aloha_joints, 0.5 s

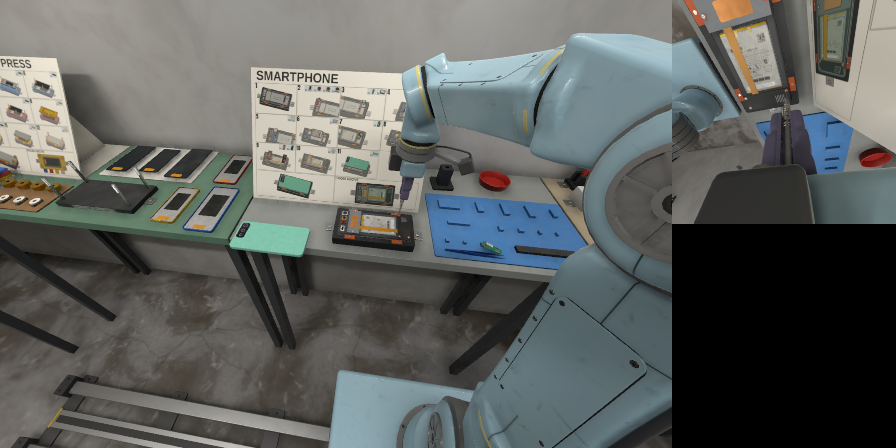R joints 7 6 26 101 -28 87 -96, 445 112 99, 0 0 -100, 100 0 0, 7. Torso joints 259. Base. Head 8 46. Camera 19 196 428, 69 10 -72, 14 -99 0
[0.128, 0.113, 0.454, 1.767, -0.489, 1.511, -1.671, 0.10, 0.259, 0.000, 0.000, 0.000, 0.141, 0.802]

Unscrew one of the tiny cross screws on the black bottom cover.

[0.147, 0.111, 0.473, 1.755, -0.499, 1.533, -1.957, 0.00, 0.259, 0.000, 0.000, 0.000, 0.140, 0.802]
